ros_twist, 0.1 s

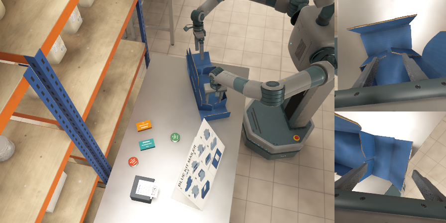R 661 -221 101, -2 36 -93, 6 -93 -36, 128. L 642 169 94, 0 0 -100, 100 2 1, 68. Base. Camera 959 1126 1626, -2 -52 -86, -99 11 -5

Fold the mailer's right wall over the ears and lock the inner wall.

right_twist: {linear: {x: -0.003, y: 0.070, z: -0.003}, angular: {x: 0.00, y: 0.00, z: 0.00}}
right_gripper: {position: 0.128}
left_twist: {linear: {x: 0.002, y: 0.003, z: -0.002}, angular: {x: 0.00, y: 0.00, z: 0.00}}
left_gripper: {position: 0.068}
cmd_vel: {linear: {x: 0.000, y: 0.000}, angular: {z: 0.00}}
